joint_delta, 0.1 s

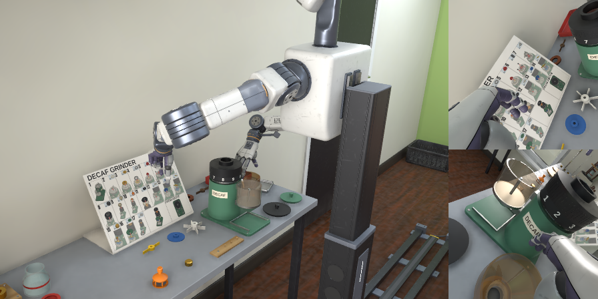R joints 22 32 -33 74 76 -78 -90, 466 -211 130, 0 0 -100, -17 99 0, 96, tips 15 -28 113, 21 121 114, 4 122 115, -13 123 111, -28 118 92. L joints 33 81 -61 117 66 -32 5, 442 318 293, 0 0 -100, -82 57 0, 67, tips 15 -6 125, 24 -87 126, 6 -88 126, -10 -41 66, -22 -39 60. Torso joints 922. Base. Camera -642 1353 961, 58 -73 -36, -77 -63 3

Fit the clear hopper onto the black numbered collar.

R503486494463497511472500t500503502i500495504m500494504r500493505l500494505 L501499500499501499498499t500500500i500499500m500500500l500500500 B500500500
